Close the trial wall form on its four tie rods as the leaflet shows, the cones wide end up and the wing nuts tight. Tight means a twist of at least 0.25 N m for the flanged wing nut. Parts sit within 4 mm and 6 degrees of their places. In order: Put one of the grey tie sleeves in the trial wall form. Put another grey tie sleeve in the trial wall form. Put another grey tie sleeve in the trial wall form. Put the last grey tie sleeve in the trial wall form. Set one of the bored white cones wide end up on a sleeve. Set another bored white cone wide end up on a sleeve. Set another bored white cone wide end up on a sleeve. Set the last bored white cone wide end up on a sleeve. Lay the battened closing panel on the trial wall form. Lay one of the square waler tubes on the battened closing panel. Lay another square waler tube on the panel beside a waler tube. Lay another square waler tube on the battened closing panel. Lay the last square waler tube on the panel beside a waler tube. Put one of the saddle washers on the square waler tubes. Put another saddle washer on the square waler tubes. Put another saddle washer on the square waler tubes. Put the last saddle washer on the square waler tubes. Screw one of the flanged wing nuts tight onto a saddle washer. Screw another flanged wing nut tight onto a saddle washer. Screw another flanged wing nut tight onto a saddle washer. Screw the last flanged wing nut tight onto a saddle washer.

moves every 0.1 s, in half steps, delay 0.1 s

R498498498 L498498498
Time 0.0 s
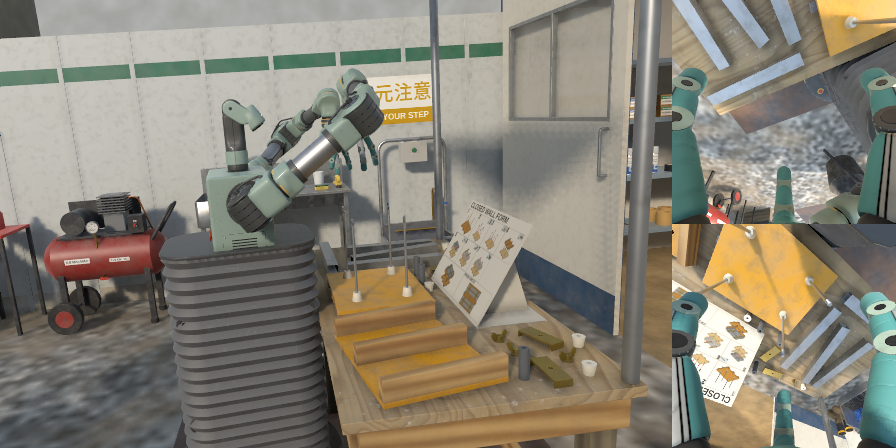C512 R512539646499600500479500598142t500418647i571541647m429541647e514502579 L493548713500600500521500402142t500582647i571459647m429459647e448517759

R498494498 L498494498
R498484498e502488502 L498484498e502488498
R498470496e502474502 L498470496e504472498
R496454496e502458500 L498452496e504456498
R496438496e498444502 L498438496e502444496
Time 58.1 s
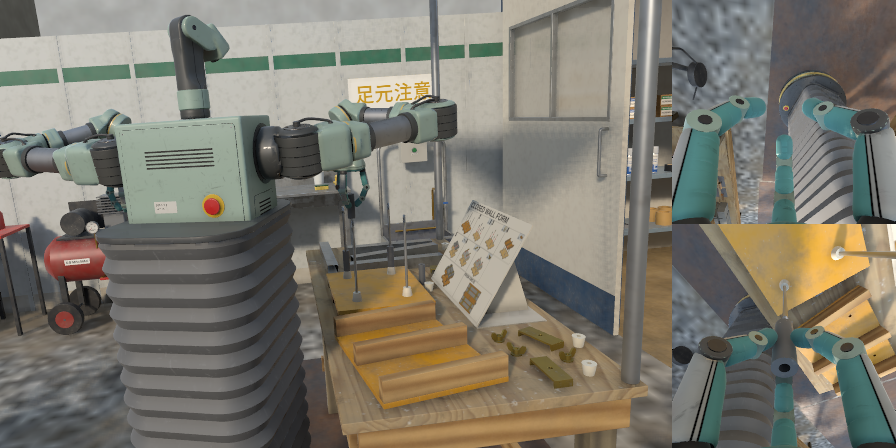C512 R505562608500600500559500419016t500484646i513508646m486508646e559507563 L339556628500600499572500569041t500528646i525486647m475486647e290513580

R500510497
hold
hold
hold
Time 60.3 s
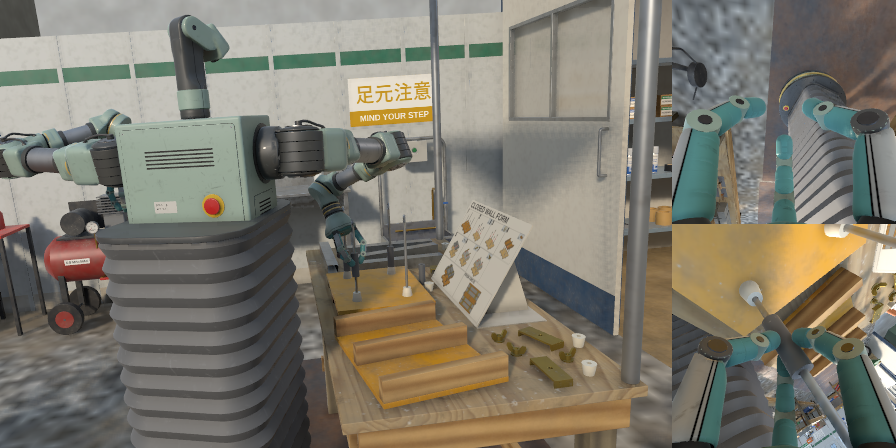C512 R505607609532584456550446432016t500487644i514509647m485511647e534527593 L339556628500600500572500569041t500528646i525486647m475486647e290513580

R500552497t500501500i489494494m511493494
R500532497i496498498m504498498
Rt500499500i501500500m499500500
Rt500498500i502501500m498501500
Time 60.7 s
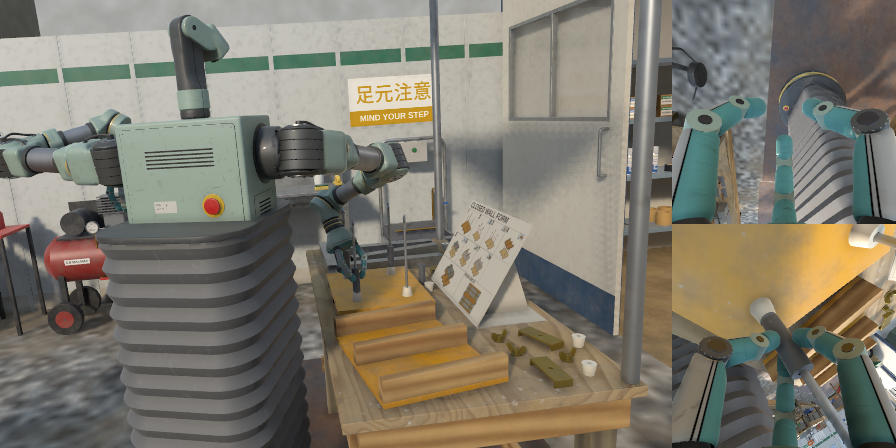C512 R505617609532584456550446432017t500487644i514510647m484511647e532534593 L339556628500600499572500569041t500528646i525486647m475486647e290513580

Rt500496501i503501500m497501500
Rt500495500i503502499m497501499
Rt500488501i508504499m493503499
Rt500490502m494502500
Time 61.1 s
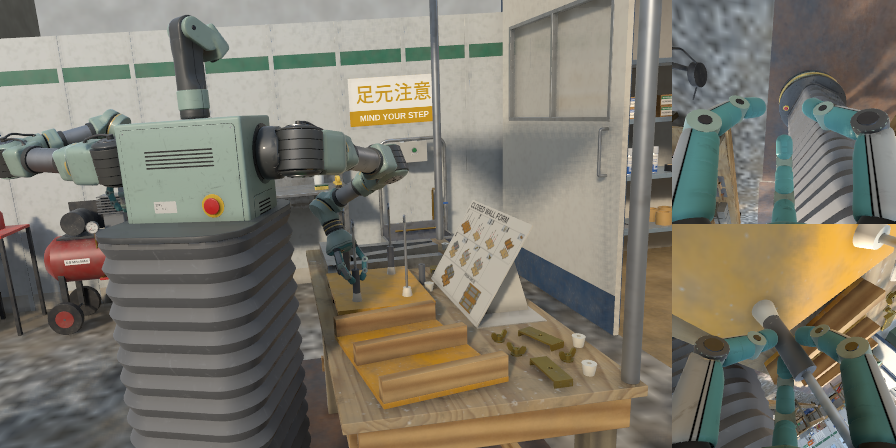C512 R505618609532584456550446432024t500484644i517511647m481513647e532535593 L339556628500600499572500569041t500528646i525486647m475486647e290513580

Rt500493502i505502500m496501500
Rt500497501
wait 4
R503498497
hold
hold
R495488507
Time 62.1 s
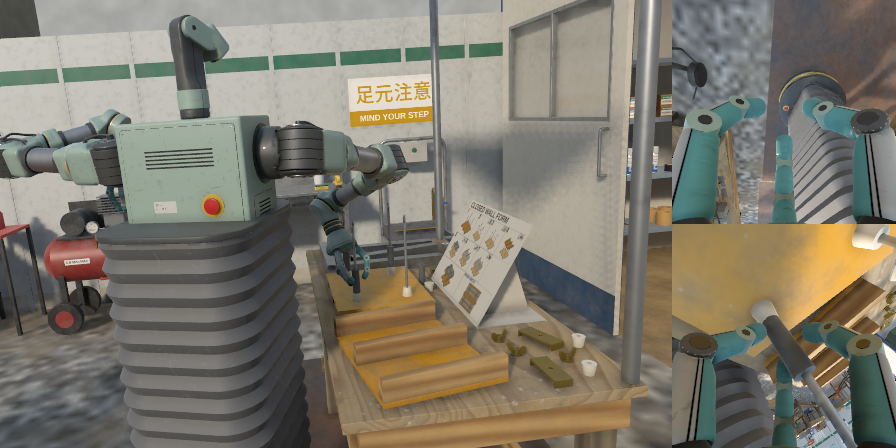C512 R505618609532584456550446432040t500473646i524514646m476515647e532535593 L339556628500600499572500569041t500528646i525486647m475486647e290513580

R487476519
R471454540
R458438553500498500500
R456424550
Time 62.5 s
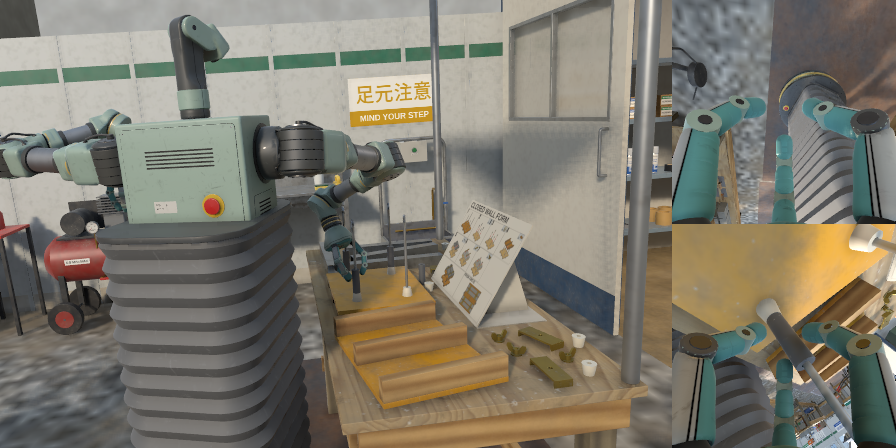C512 R502614613532584456550446432040t500473646i524514646m476515647e530533594 L339556628500600499572500569041t500528646i525486647m475486647e290513580

R460412536503498500500
R469392510509500505500e508438501
R477368488519500513500
R484346477528500521500
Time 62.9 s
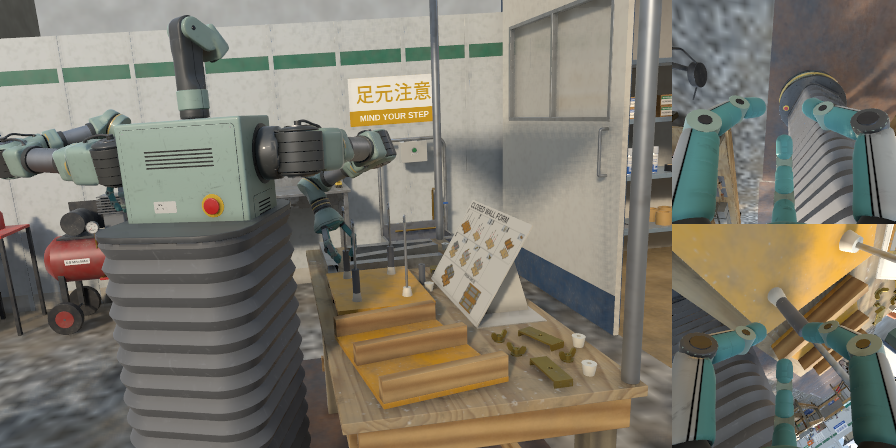C512 R496601619532585458551448432040t500473646i524514646m476515647e525524599 L339556628500600499572500569041t500528646i525486647m475486647e290513580

R489334481534500526500
R497334503538500531500
R506342529541500531500
R516368554537500529500
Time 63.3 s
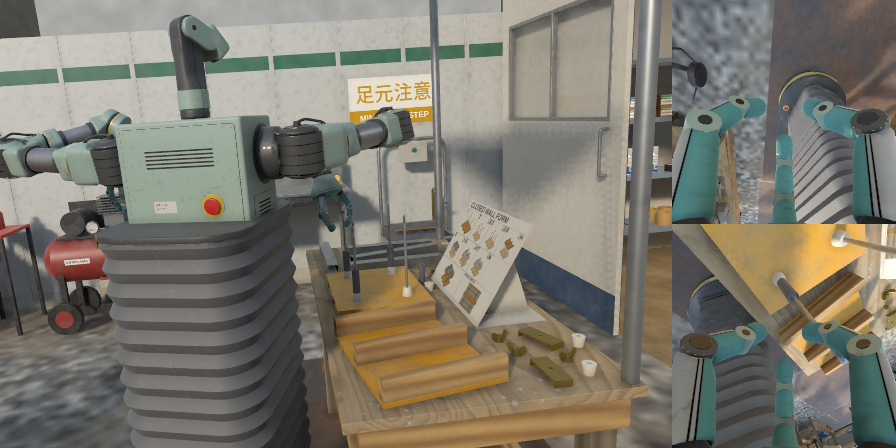C512 R494576617519595475557469424040t500473646i524514646m476515647e537511591 L339556628500600500572500569041t500528646i525486647m475486647e290513580

R525398568533500524500
R526434556524500519500
R521458535519500513500
R515480496515500511500
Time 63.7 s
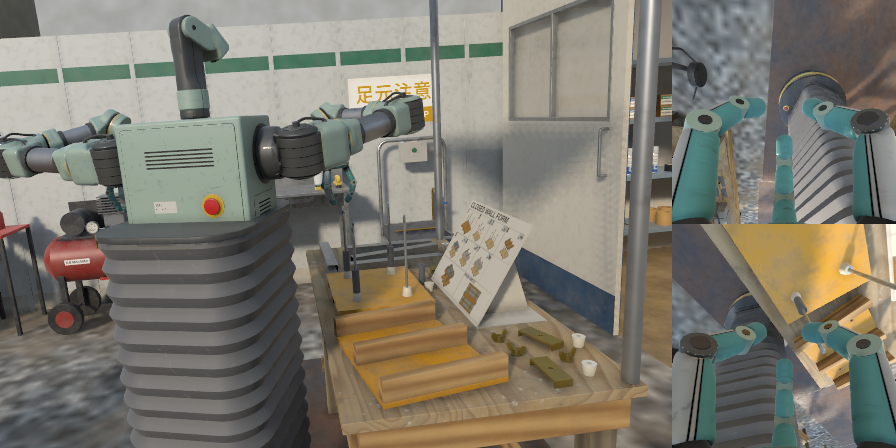C512 R496561628506599492559490420040t500473646i524514646m476515647e543503584 L339556628500600499572500569041t500528646i525486647m475486647e290513580

R508490465513500510500
R502498446512500508500
R498502444
R497502459505500503500
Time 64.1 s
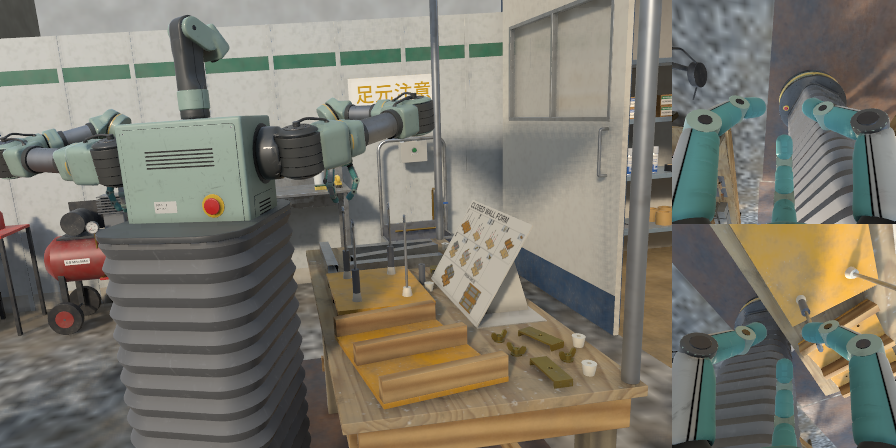C512 R497559624501600499560498420040t500473646i524514646m476515647e548504578 L339556628500600499572500569041t500528646i525486647m475486647e290513580

hold
hold
hold
hold
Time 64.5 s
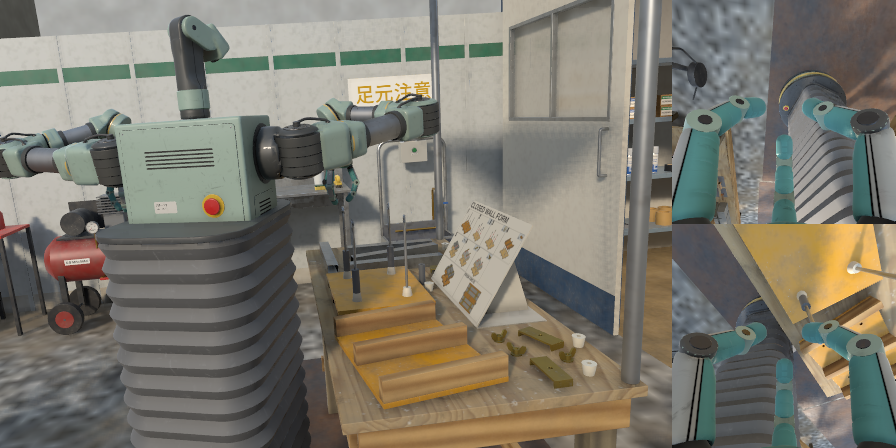C512 R497560620500600501560500420040t500473646i524514646m476515647e551505575 L339556628500600499572500569041t500528646i525486647m475486647e290513580

hold
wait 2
B503501500
B512503500
B524507501
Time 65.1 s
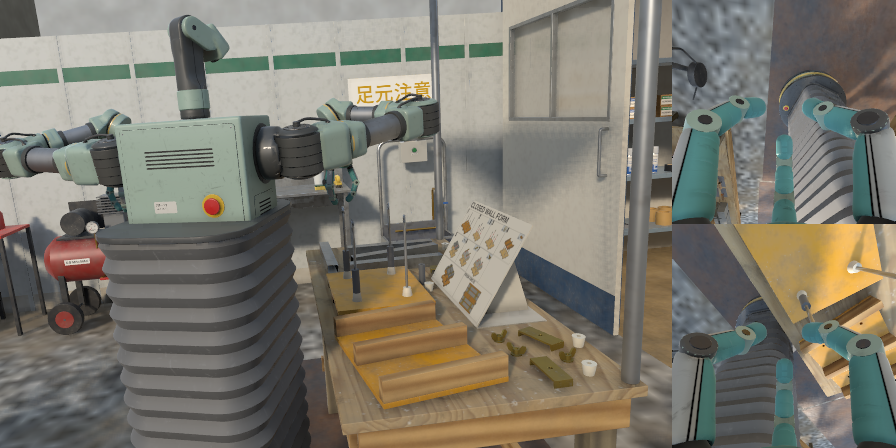C512 R497560620500600501560500420040t500473646i524514646m476515647e551505576 L339556628500600500572500569041t500528646i525486647m475486647e290513580

B536511501
B544513502
R498502510 B547514502
B543513502
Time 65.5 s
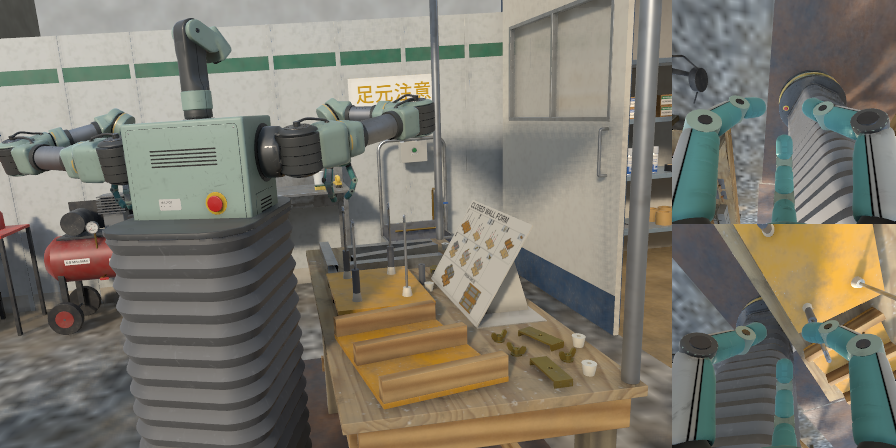C512 R496560633500600501560500420040t500473646i524514646m476515647e550506589 L338556641500600500572500569041t500528646i525486647m475486647e289513593

B536511501
B524507500
B511503500
hold
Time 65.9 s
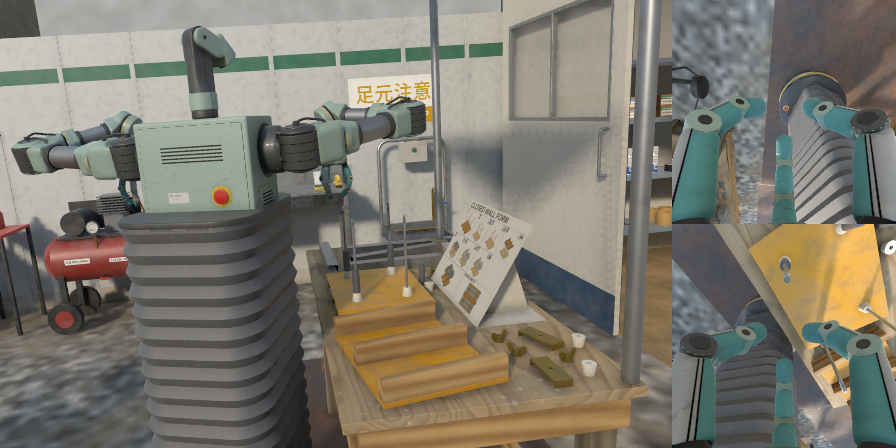C512 R493560651501600500560500420040t500473646i524514646m476515647e548505605 L335557658500600499572501569041t500528646i525486647m475486647e287513608

hold
hold
hold
hold
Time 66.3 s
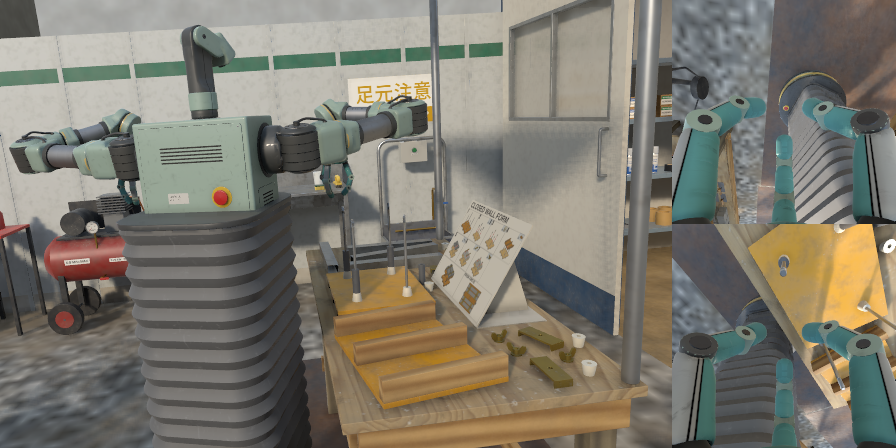C512 R494559649500600501560501420040t500473646i524514646m476515647e548505605 L336555656500600500572500569041t500528646i525486647m475486647e287513608

hold
hold
hold
hold
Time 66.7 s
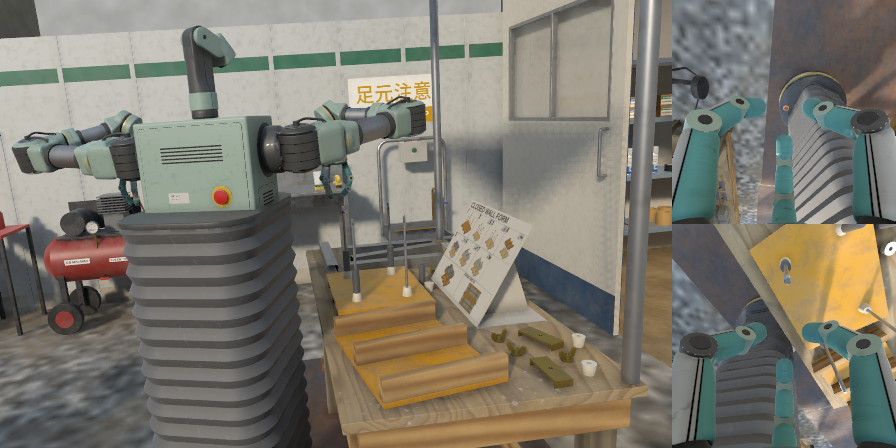C512 R493560651500600500560500420040t500473646i524514646m476515647e548506606 L336556658500600499572501569041t500528646i525486647m475486647e287513609

hold
hold
hold
R516492500
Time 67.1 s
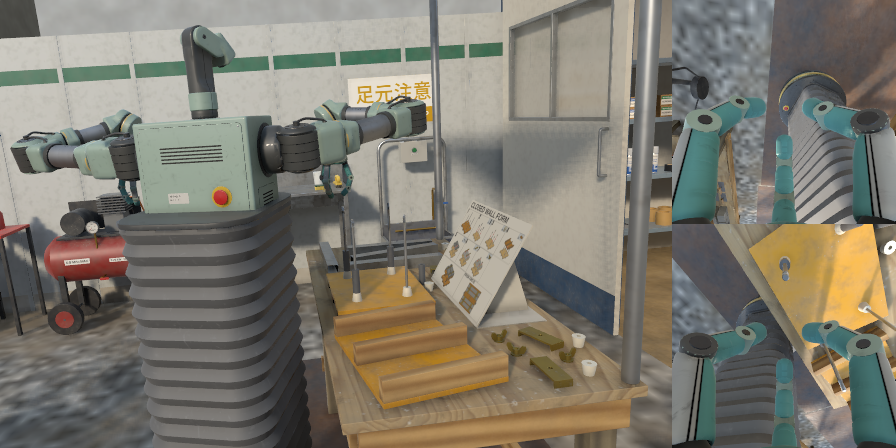C512 R494560650500600501560500420040t500473646i524514646m476515647e548505606 L336556657500600500572500569041t500528646i525486647m475486647e287513609

R534486501
R572480506
R607482511
R641490514
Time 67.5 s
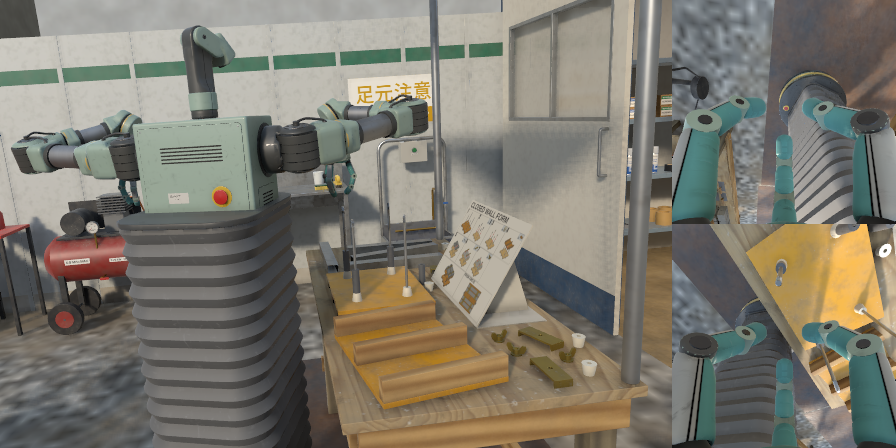C512 R497558651500600500560500420040t500473646i524514646m476515647e550505604 L336556657500600499572500569041t500528646i525486647m475486647e287513609

R660500519
R670512518
R671524520
R669540520
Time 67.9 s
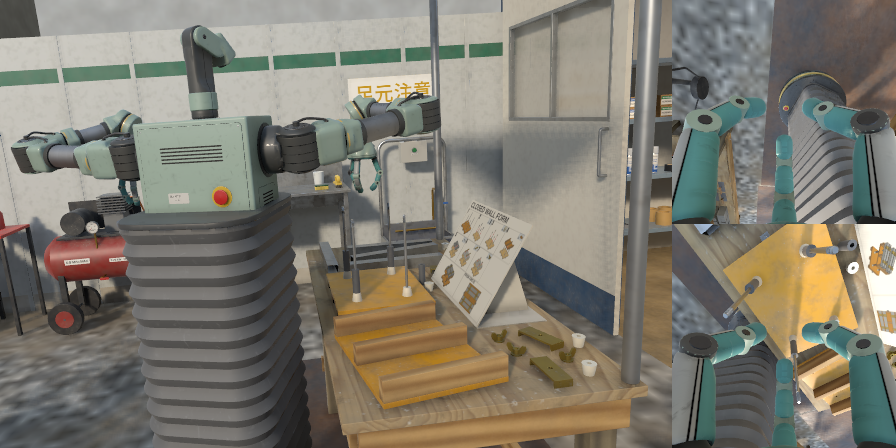C512 R520558654500600500560500420040t500473646i524514646m476515647e556504593 L336556657500600500572500569041t500528646i525486647m475486647e287513609

R660560519
R642586516
R624610512
R596634510
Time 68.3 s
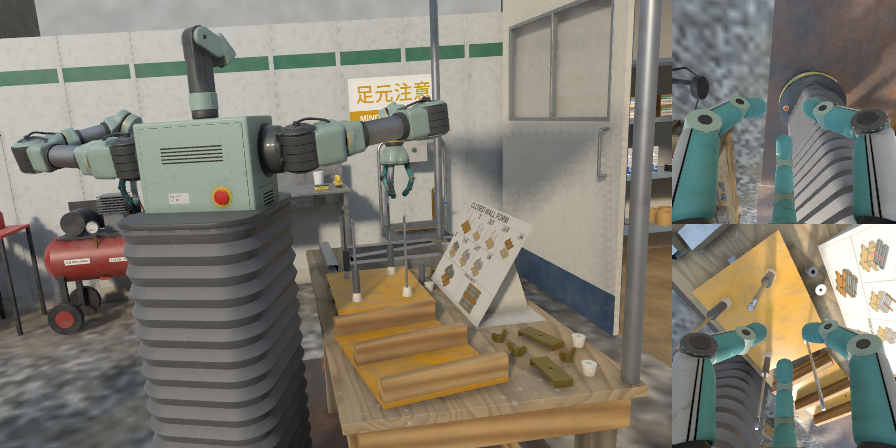C512 R545566658499600500560500420040t500473646i524514646m476515647e560508588 L336556657500600500572500569041t500528646i525486647m475486647e287513609

R573652507500502500500
R549662504
R533666502
R520662499
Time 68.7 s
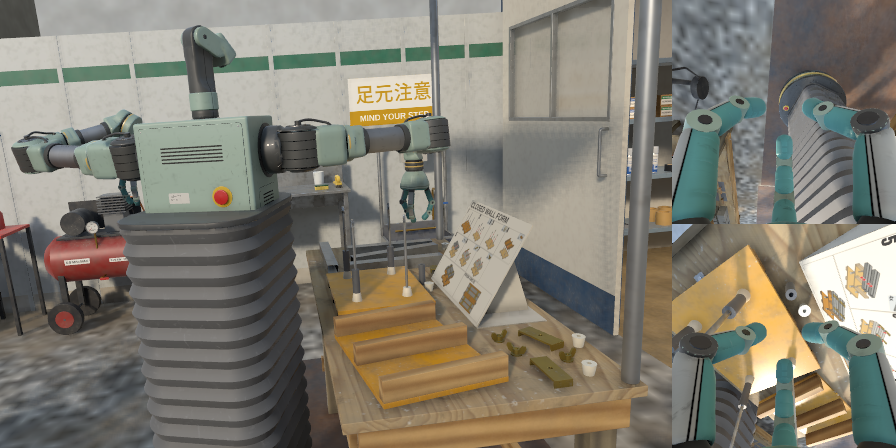C512 R559589659499600500560500420040t500473646i524514646m476515647e559519590 L336556657500600499572500569041t500528646i525486647m475486647e287513609

R512650498
R506620498
R503586497
R500548497502500499500
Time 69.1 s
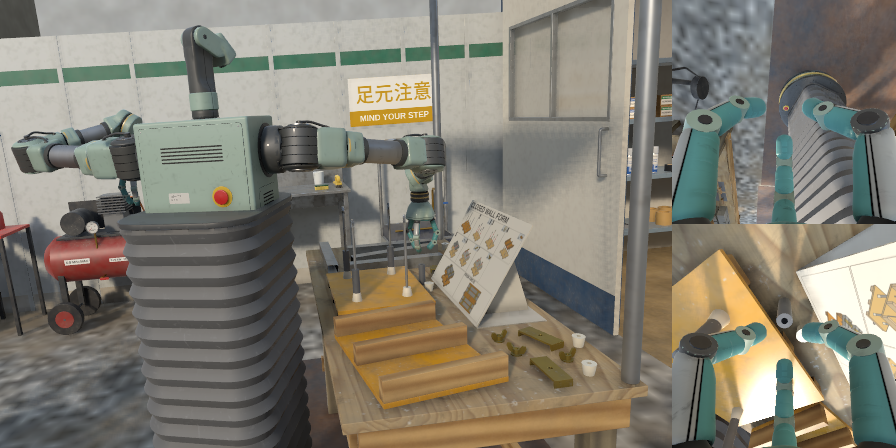C512 R561613660499600499560500420040t500473646i524514646m476515647e557531593 L336556657500600499572500569041t500528646i525486647m475486647e287513609

hold
hold
hold
R499498498
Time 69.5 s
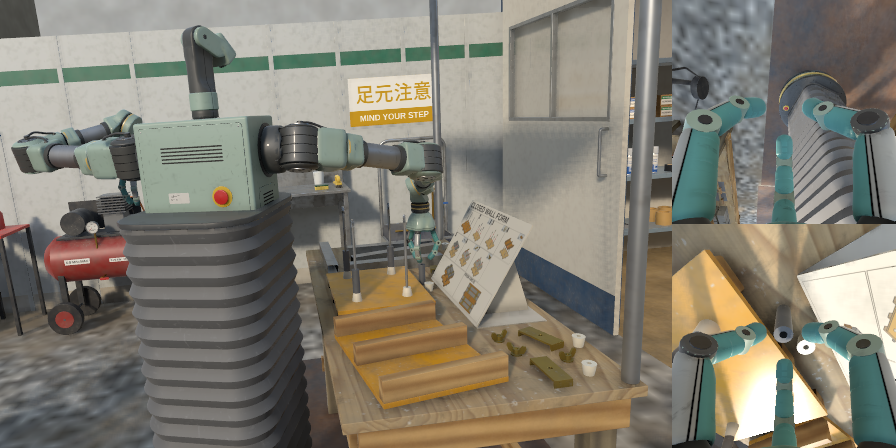C512 R561619660500600500560500420040t500473646i524514646m476515647e556535594 L336556657500600500572500569041t500528646i525486647m475486647e287513609

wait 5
R499496498
hold
hold
R497510497
R496526495
R496546495
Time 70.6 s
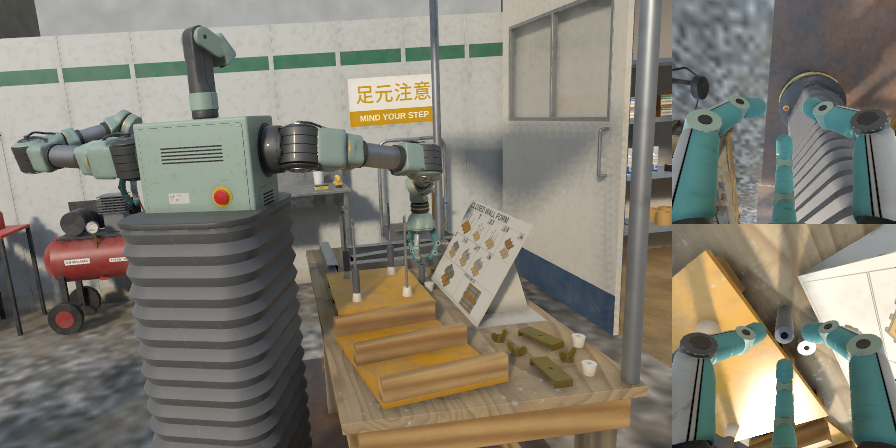C512 R561620660500600500560500420040t500473646i524514646m476515647e555535594 L336556657500600499572500569041t500528646i525486647m475486647e287513609

R499558496
R500560497
R499552496t500503500i497498500m504497499
R499534498t500504500i496497500
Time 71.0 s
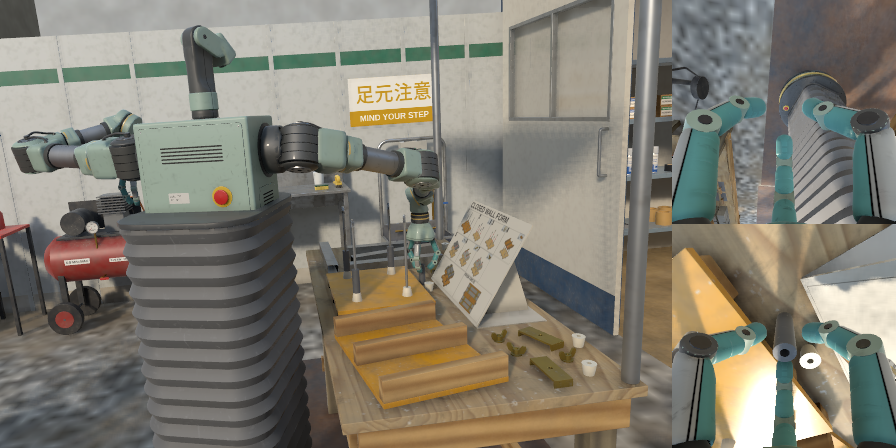C512 R561629659500600500560500420039t500473646i524514646m476515647e553539595 L336556657500600499572500569041t500528646i525486647m475486647e287513609

Rm504497500
Rt500504500i496497500m504498500
Rt500504500i496497500m504498500
Ri496498500m504498500
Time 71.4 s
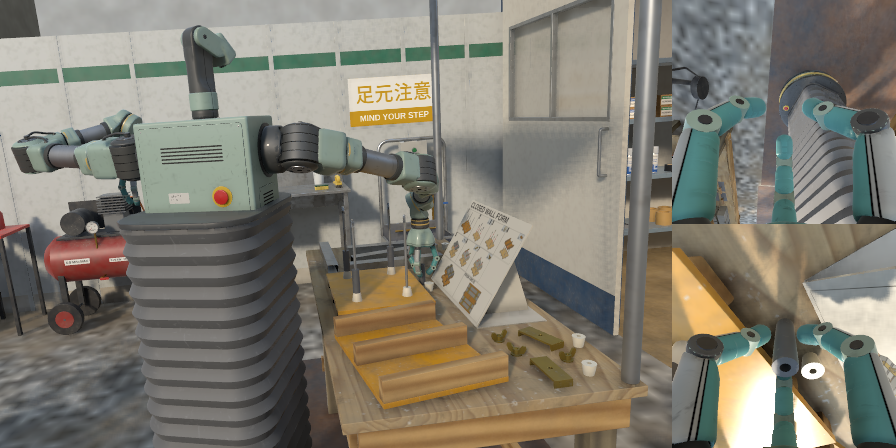C512 R561632660500600500560500420028t500478646i519511647m481511646e552542596 L336556657500600499572500569041t500528646i525486647m475486647e287513609

Rt500504500i496498500m504498500
Rt500504500i496498500m504497500
Rt500504501i496497500m504497500
Rt500504501i500500499m500500499
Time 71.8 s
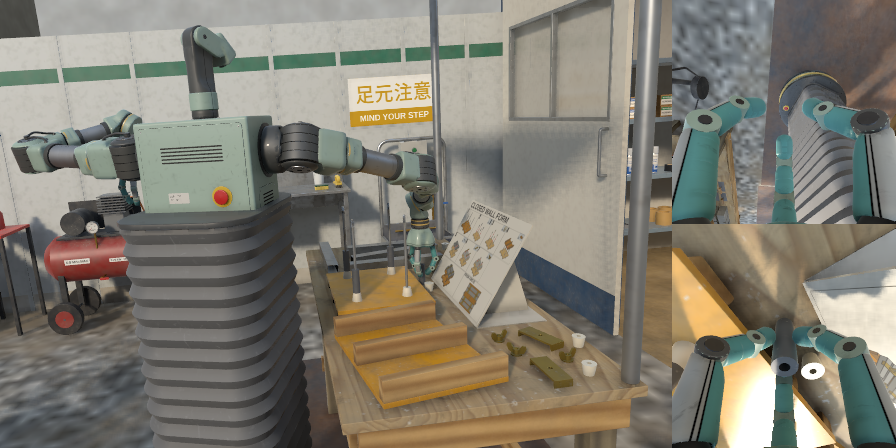C512 R561632660500600500560500420019t500483646i515509647m485509647e552542596 L336556657500600499572500569041t500528646i525486647m475486647e287513609

Rt500501499i497498498m503499498
Rt500504497i491496496m508496496
Rt500507496i487493494m513492494
Rt500509496i487493494m513493494
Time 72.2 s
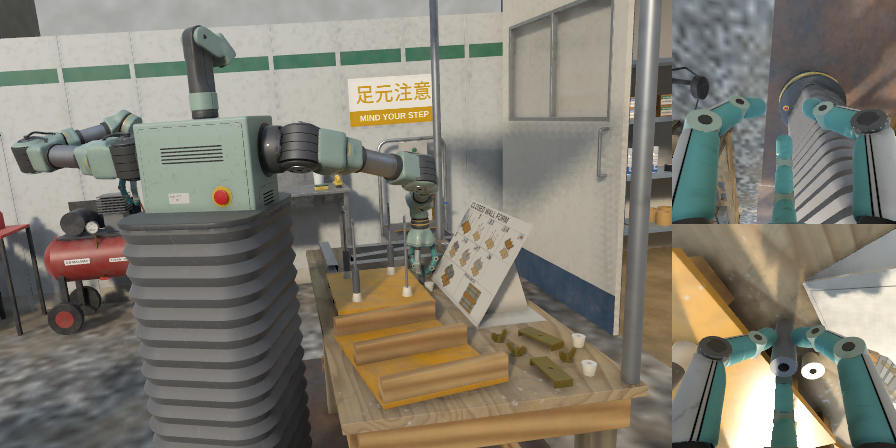C512 R561632660500600500560500420017t500484646i514508646m485508646e552542596 L336556657500600499572500569041t500528646i525486647m475486647e287513609

Ri488494494
hold
Rt500508496
hold
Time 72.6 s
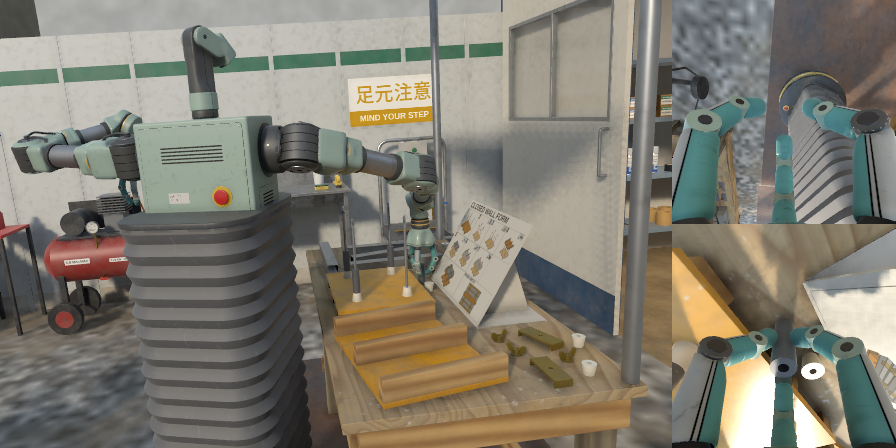C512 R561632660500600500560500420016t500484646i514507646m486508646e552542596 L336556657500600499572500569041t500528646i525486647m475486647e287513609

hold
R499482496
R499462496
R499426493
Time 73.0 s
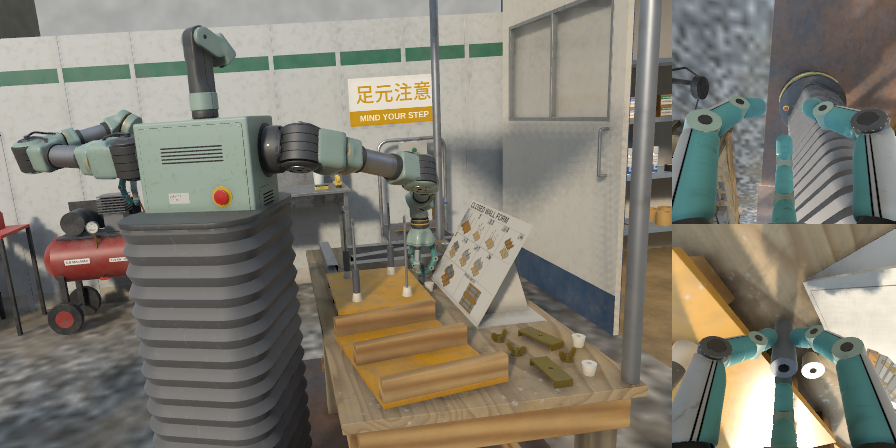C512 R561631659500600500560500420016t500484646i514507646m486508646e552542596 L336556657500600499572500569041t500528646i525486647m475486647e287513609

R497392490
R493360482
R490342475
R485334463
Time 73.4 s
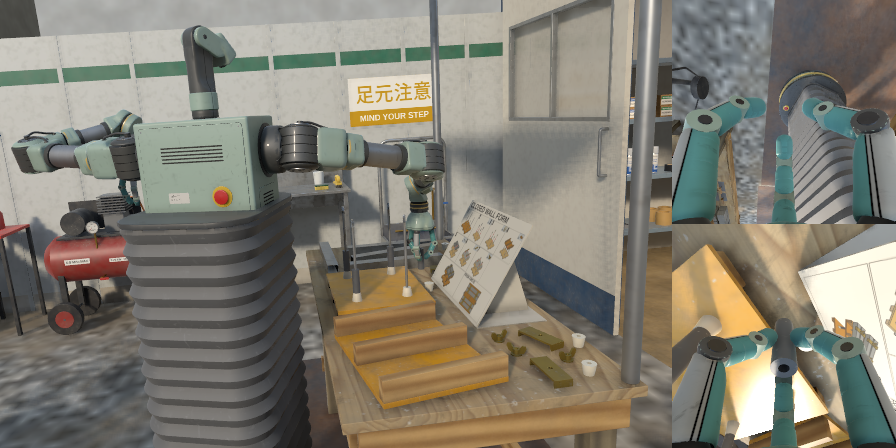C512 R560615658500600500560500420016t500484646i514507646m486508646e556534592 L336556657500600499572500569041t500528646i525486647m475486647e287513609

R483332454
R479336442
R476340432
R469348422i488496494m513493493
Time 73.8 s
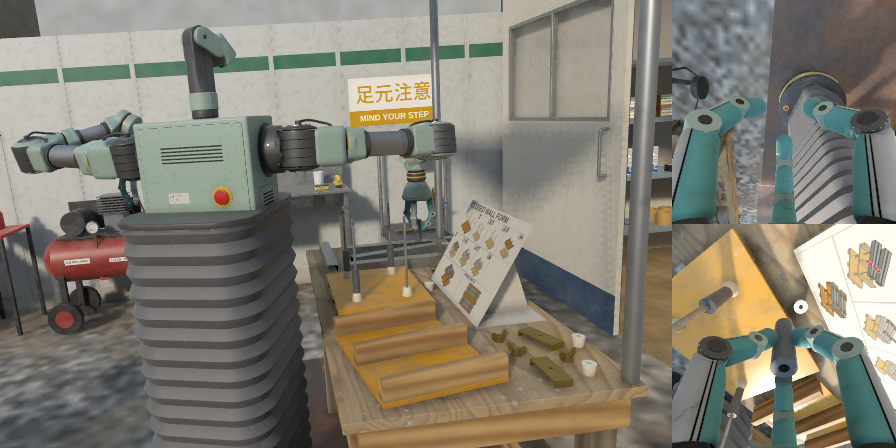C512 R558590652500600501560500420016t500484646i514507646m486508646e562521583 L336556657500600499572500569041t500528646i525486647m475486647e287513609

R466356414
R464368408
R461382402498500501500
R459396389
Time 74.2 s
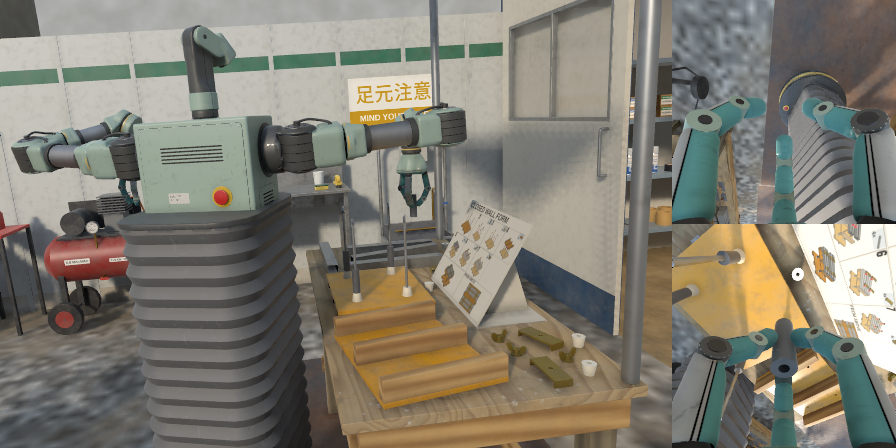C512 R553568639500600501560501420016t500484646i513508646m485508646e566512570 L336556657500600499572500569041t500528646i525486647m475486647e287513609

R454410380
R455440382
R459472394
R470504419
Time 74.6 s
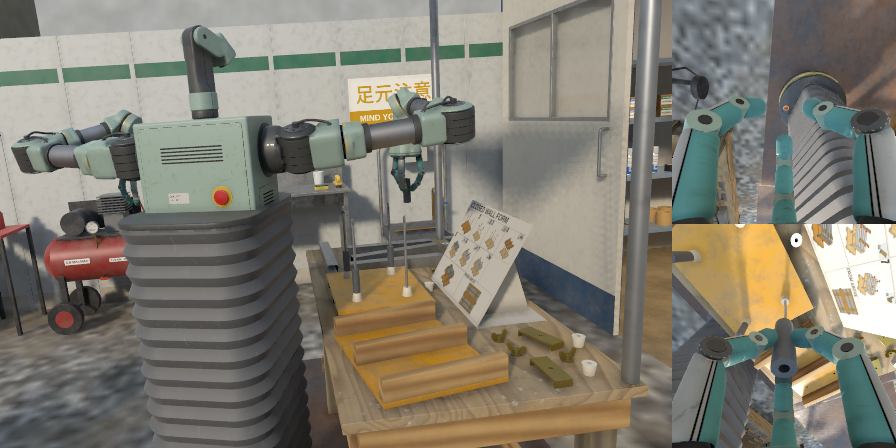C512 R546555621500600501560501420016t500484646i513508646m485508646e568509557 L336556657500600499572500569041t500528646i525486647m475486647e287513609

R478522445
R489522470
R494514487
hold
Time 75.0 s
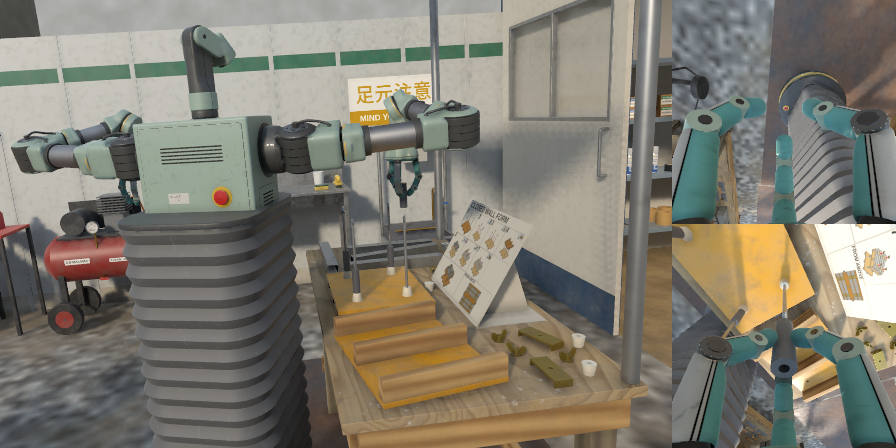C512 R543557613500600500560500420016t500484646i513508646m485508646e568512549 L336556657500600499572500569041t500528646i525486647m475486647e287513609

hold
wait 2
R500510497498500501500
R500520497497500500500
R500526497
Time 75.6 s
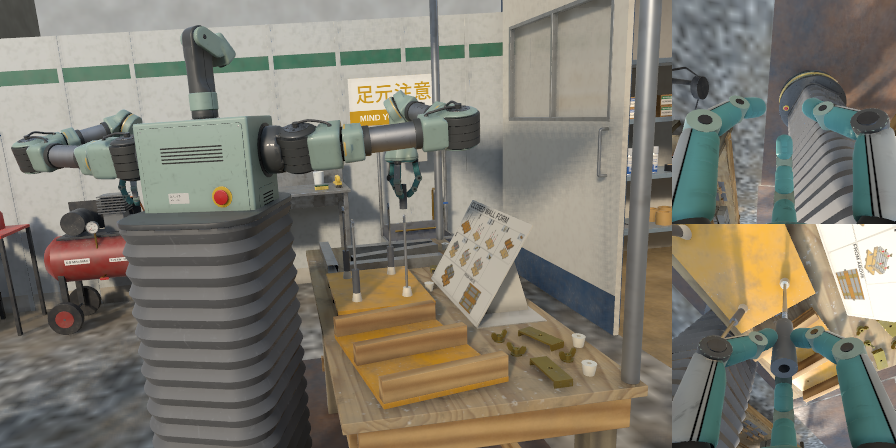C512 R543558612499600500560500420016t500484646i513508646m485508646e568512548 L336556657500600499572500569041t500528646i525486647m475486647e287513609

R500524497
R499520498
R499516498
hold
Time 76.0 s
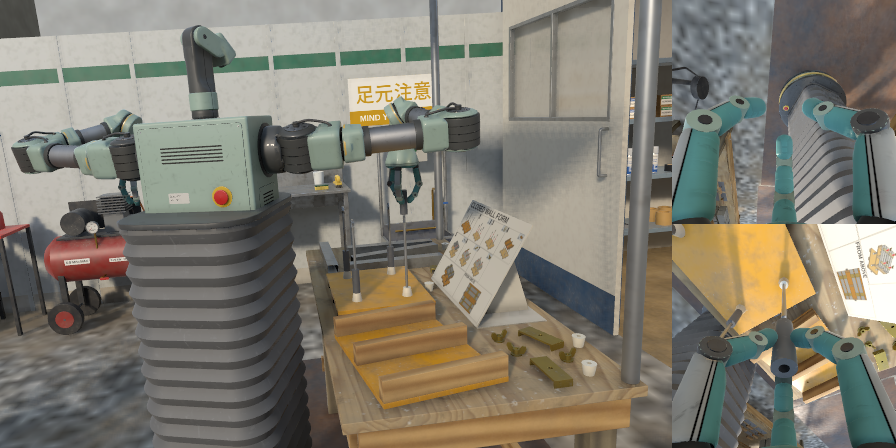C512 R543562612500600498560499420016t500484646i513508646m485508646e568513548 L336556657500600499572500569041t500528646i525486647m475486647e287513609

hold
hold
hold
R500514497
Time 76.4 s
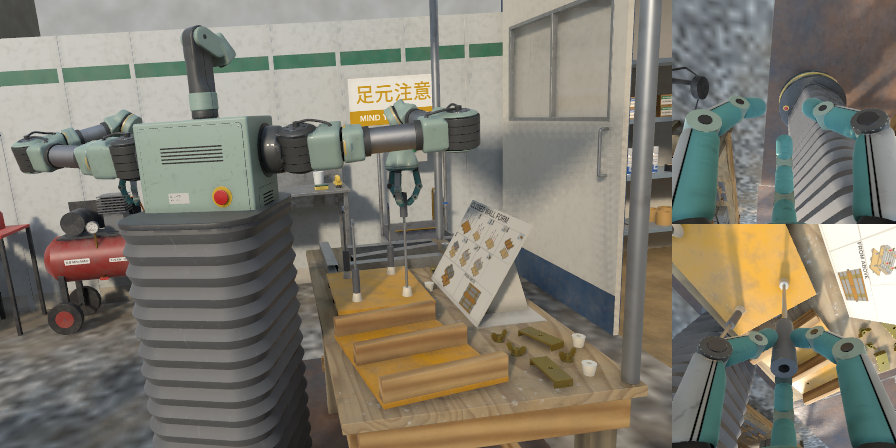C512 R543564613500600499560499420016t500484646i513508646m485508646e568514548 L336556657500600499572500569041t500528646i525486647m475486647e287513609

R500530497
R499550496
R497564497499500496500
R497570500486500486500
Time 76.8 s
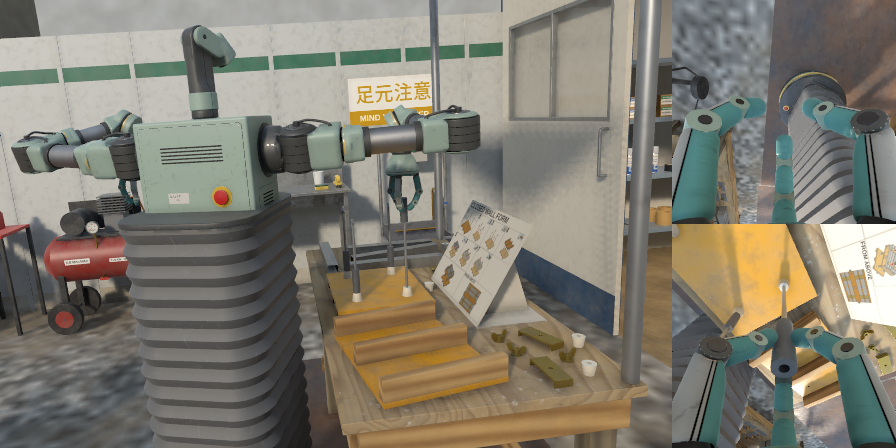C512 R543569612500600498560499420016t500484646i513508646m485508646e569514548 L336556657500600499572500569041t500528646i525486647m475486647e287513609

R495572504471500474500e495494589
R494570508457500466500
R492570509450500461500
R492568509447500461500
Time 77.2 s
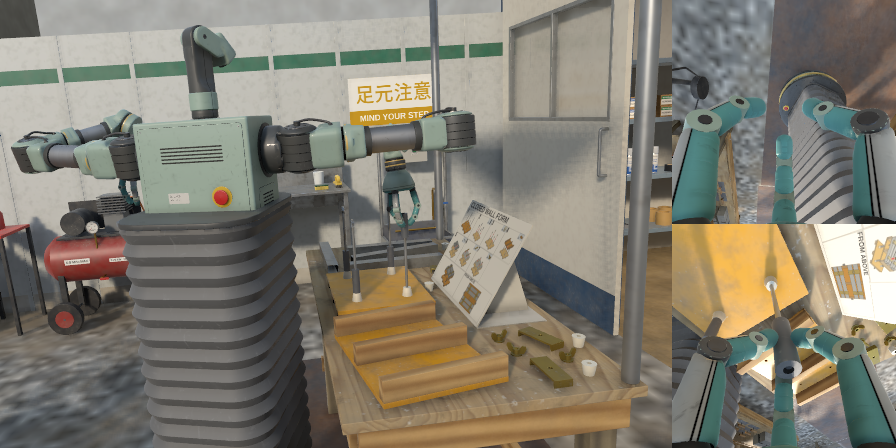C512 R543580613512598483558480421016t500485645i513508646m485508646e568515558 L336556657500600500572500569041t500528646i525486647m475486647e287513609

R492572506450500461500
R494582505462500469500
R496596501475500479500t499504499i488492493m514492492
R499610498
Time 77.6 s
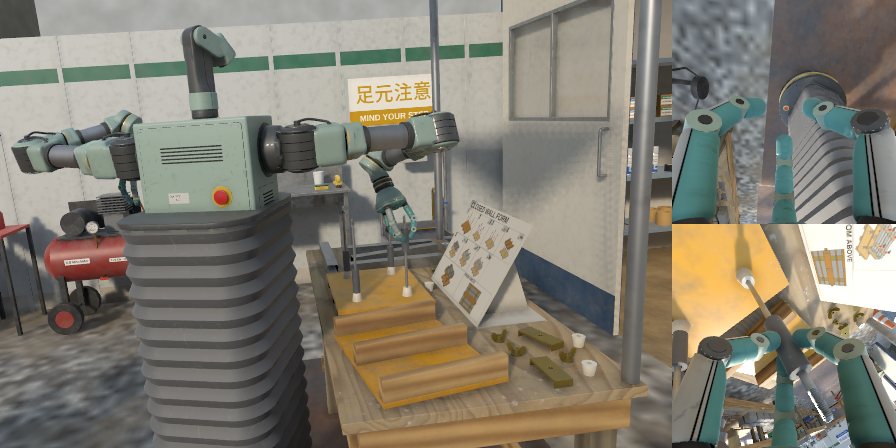C512 R542592613530587460551450430016t500488643i514510647m484510647e563515581 L336556657500600499572500569041t500528646i525486647m475486647e287513609

R499616498
R500606497t499502500i487492493m515491492
R500592497
R500570497
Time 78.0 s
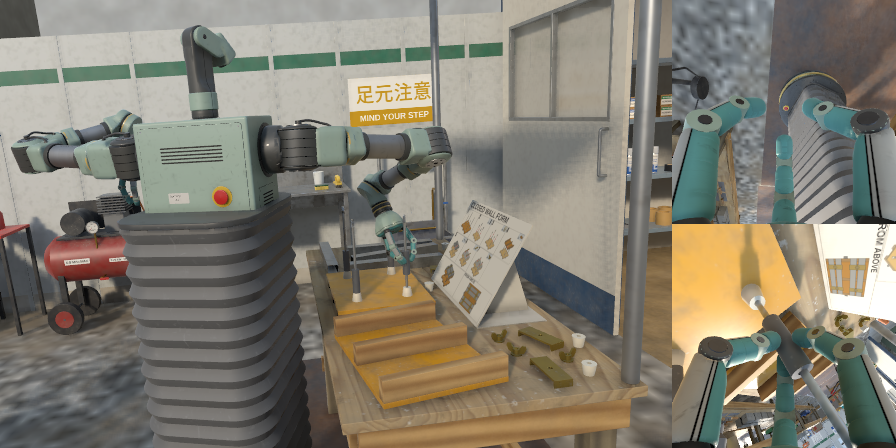C512 R542609613532584457550446432016t500488644i514509647m484511647e560525588 L336556657500600500572500569041t500528646i525486647m475486647e287513609

R500552497t499501500i489495495m512493494
R500530497i496498498m504498498
Rt500499500i501500500m499500500
Rt500498500i502501500m498501500
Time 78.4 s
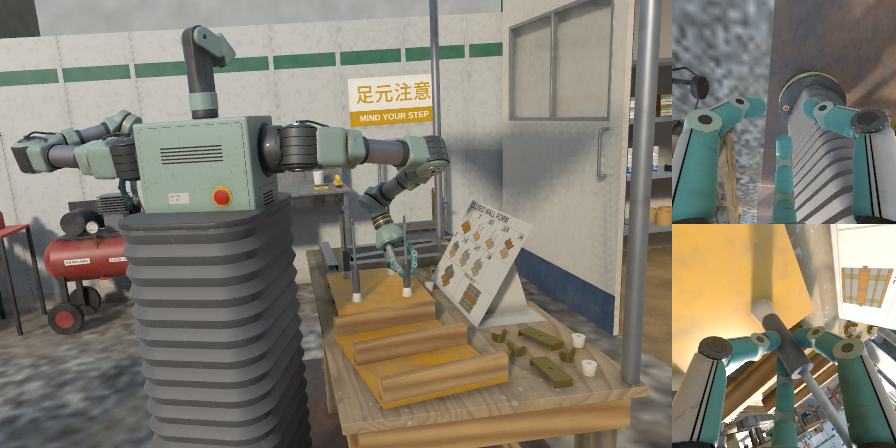C512 R542617614532584457550446432017t500488644i514510647m484511648e558531590 L336556657500600499572500569041t500528646i525486647m475486647e287513609

Rt500496500i503501499m498501499
R500500497t500495500i504502499m497502499
Rt500487502i508504500m493503499
Rt500489502i507503500
